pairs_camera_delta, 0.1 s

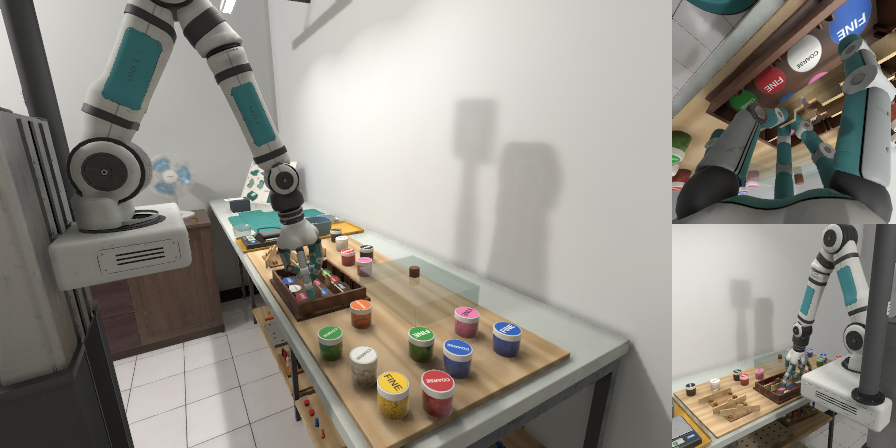R -70 129 812, 22 92 32, 88 -33 34, 1, tips 0 -5 144, 89 -29 145, 6 8 148, -6 8 148, -89 -28 145. Base. Camera 1264, -4 -97 -25

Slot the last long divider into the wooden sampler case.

position x=+0 y=+6 z=+1 rotation rx=+0.5 ry=+0.0 rz=+0.0 grip=+11 thumb thumb_x=+0 thumb_y=+19 thumb_z=-14 index index_x=+0 index_y=+0 index_z=+0 middle middle_x=-13 middle_y=-19 middle_z=-16 ring ring_x=+14 ring_y=-20 ring_z=-17 little little_x=+0 little_y=+0 little_z=+0 | base forward=+0 left=+0 turn_left=+0.0
